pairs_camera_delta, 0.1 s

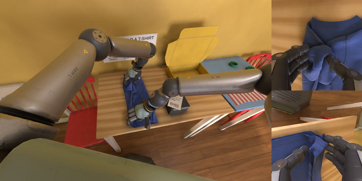R -11 170 606, -49 58 65, -85 -17 -49, 36, tips 0 -28 145, 23 26 147, 0 26 146, -23 26 147. L -41 -69 786, -32 49 81, 94 5 35, 37, tips 0 28 145, 23 -26 146, 0 -27 146, -23 -26 146. Base. Head 11 52. Camera 624, 0 -62 -79

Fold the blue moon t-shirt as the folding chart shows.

R: position x=+4 y=-1 z=+1 rotation rx=+0.4 ry=+3.5 rz=-2.8 grip=+1 thumb thumb_x=+0 thumb_y=+0 thumb_z=+0 index index_x=+0 index_y=+0 index_z=+0 middle middle_x=+0 middle_y=+0 middle_z=+0 ring ring_x=+0 ring_y=+0 ring_z=+0 | L: position x=+6 y=-1 z=+1 rotation rx=-0.1 ry=+2.7 rz=-2.1 grip=+1 thumb thumb_x=+0 thumb_y=+1 thumb_z=+0 index index_x=+0 index_y=+0 index_z=+0 middle middle_x=+0 middle_y=-1 middle_z=+0 ring ring_x=+0 ring_y=+0 ring_z=+0 | base forward=+0 left=+0 turn_left=+0.0 | head pan=-0.2 tilt=+0.0
